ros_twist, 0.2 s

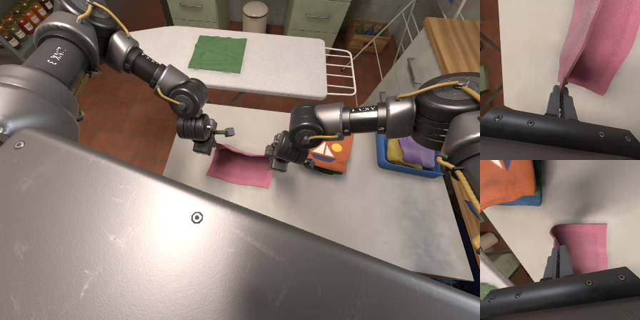R 457 32 878, 30 19 -94, -93 -15 -33, 3. L 432 255 877, 33 1 -95, -93 -15 -32, 4. Base. Camera 108 22 1530, 41 16 -90, 36 -93 0

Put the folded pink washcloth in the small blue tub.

right_twist: {linear: {x: -0.113, y: -0.014, z: -0.069}, angular: {x: 0.05, y: -0.30, z: 0.04}}
right_gripper: {position: 0.000}
left_twist: {linear: {x: -0.096, y: -0.010, z: -0.066}, angular: {x: 0.04, y: -0.30, z: 0.00}}
left_gripper: {position: 0.006}
cmd_vel: {linear: {x: 0.000, y: 0.000}, angular: {z: 0.00}}
